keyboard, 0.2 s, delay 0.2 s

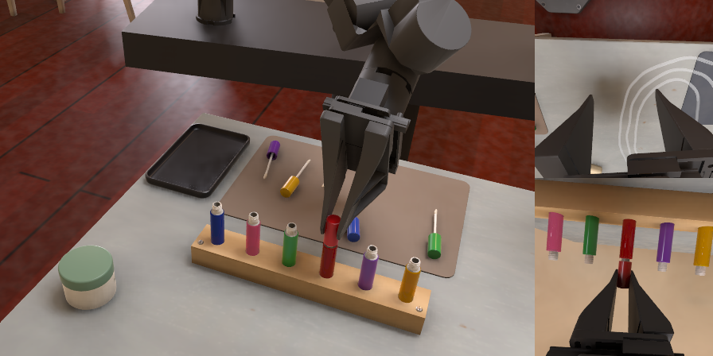R 81 380 435, -40 43 -81, 90 1 -44, 14. L 443 368 543, 4 100 -1, 97 -4 -24, 75. Camera 471, 2 60 80, 100 -4 0

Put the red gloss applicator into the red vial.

R> e5 x2
